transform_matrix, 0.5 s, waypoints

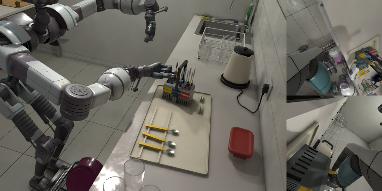R 813 183 1031, 99 -9 6, 8 99 11, 2, tips 21 42 153, 24 74 155, 9 55 80. L 588 413 1139, 16 -99 0, -1 0 100, 29, tips 22 -34 153, 30 -82 155, 6 -83 154. Base. Camera 1009 -1040 1699, -23 80 -56, 94 32 7
right matrix: 0.071 0.080 0.994 0.813 0.103 0.991 -0.088 0.183 -0.992 0.109 0.062 1.031; gripper: 0.002; thumb: 0.021 0.042 0.153; index: 0.024 0.074 0.155; middle: 0.009 0.055 0.080
left matrix: 0.987 -0.007 0.160 0.588 0.160 0.002 -0.987 0.413 0.006 1.000 0.003 1.139; gripper: 0.029; thumb: 0.022 -0.034 0.153; index: 0.030 -0.082 0.155; middle: 0.006 -0.083 0.154
base: 0.000 0.000 0.000

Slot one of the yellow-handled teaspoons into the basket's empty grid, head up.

right matrix: 0.071 0.081 0.994 0.814 0.103 0.991 -0.088 0.184 -0.992 0.109 0.062 1.030; gripper: 0.007; thumb: 0.022 0.038 0.153; index: 0.024 0.077 0.155
left matrix: 0.987 -0.007 0.160 0.587 0.160 0.002 -0.987 0.412 0.006 1.000 0.003 1.140; middle: 0.006 -0.082 0.154
